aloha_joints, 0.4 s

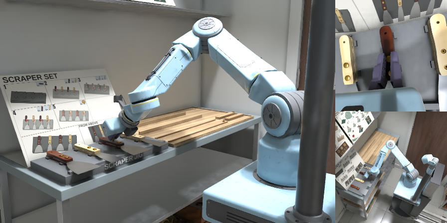R joints 25 57 63 125 -147 72 -83, 582 146 61, 71 1 -71, 1 -100 -1, 10. Torso joints 522. Base. Camera -248 843 363, 64 -74 -20, -76 -65 0
[0.430, 1.001, 1.108, 2.180, -2.561, 1.263, -1.445, 0.14, 0.522, 0.000, 0.000, 0.000]

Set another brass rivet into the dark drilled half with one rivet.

[0.428, 1.004, 1.103, 2.181, -2.568, 1.264, -1.440, 0.30, 0.522, 0.000, 0.000, 0.000]
